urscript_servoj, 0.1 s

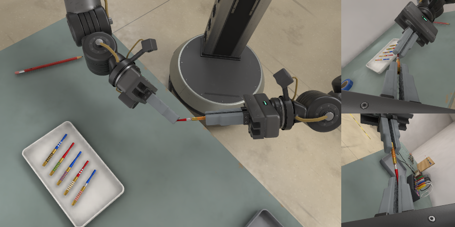R joints 94 67 -116 95 17 25 -157, 643 -328 124, 61 79 -8, 38 -21 90, 3. L joints 80 -10 -60 44 -45 18 13, 645 -249 141, 6 -97 -25, -79 11 -61, 5. Torso joints 570. Camera 875 -381 636, -42 9 -90, -4 99 11
servoj([1.6463, 1.1759, -2.0216, 1.6614, 0.2922, 0.4298, -2.7385]) # right
rq_move(247) # right
servoj([1.3918, -0.1706, -1.0408, 0.7722, -0.7863, 0.3141, 0.2207]) # left
rq_move(243) # left
set_torso([0.570])

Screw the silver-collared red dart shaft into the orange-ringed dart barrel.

servoj([1.7091, 1.1663, -2.0242, 1.6417, 0.1616, 0.4776, -2.6453]) # right
rq_move(254) # right
servoj([1.4265, -0.1320, -1.2065, 0.8398, -0.6415, 0.3768, -0.1645]) # left
rq_move(255) # left
